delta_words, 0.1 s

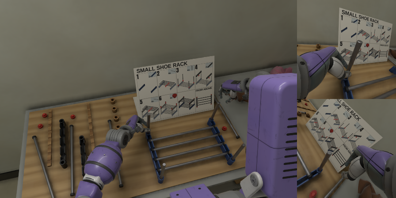R 404 825 685, 0 100 0, -64 0 76, 11, tips 15 29 124, 15 65 126, 7 43 74, -10 40 66. L 22 876 544, 69 71 16, 26 -3 -97, 2, tips 15 -33 125, 16 -57 126, 6 -44 67, -10 -40 58. Base. Camera 982, 2 77 63, 100 -3 0

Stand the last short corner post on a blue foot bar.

R tipaway 0 close 1t500500500i500500500m500500500r500500500 L down 3 close 2t501494499i501506498m500500500r500500500
